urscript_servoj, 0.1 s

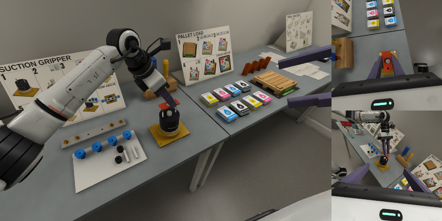R joints -25 58 75 114 -59 96 -45, 331 -408 332, 58 63 -51, 79 -59 18, 128. L joints 76 -8 -58 61 -110 83 -20, 529 -181 178, 8 -49 -87, -99 -16 0, 33. Torso joints 347. Base. Camera 148 -28 520, 68 -24 -69, -34 -94 0
servoj([-0.4330, 1.0165, 1.3071, 1.9887, -1.0327, 1.6788, -0.7779]) # right
rq_move(0) # right
servoj([1.3184, -0.1421, -1.0094, 1.0603, -1.9216, 1.4472, -0.3563]) # left
rq_move(190) # left
set_torso([0.347])
set_base([0.000, 0.000, 0.0000])

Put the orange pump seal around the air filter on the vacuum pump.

servoj([-0.4326, 1.0159, 1.3066, 1.9879, -1.0317, 1.6788, -0.7790]) # right
servoj([1.2918, -0.1370, -1.0247, 1.0663, -1.9371, 1.4137, -0.3596]) # left
rq_move(252) # left
set_base([0.000, 0.000, 0.0001])
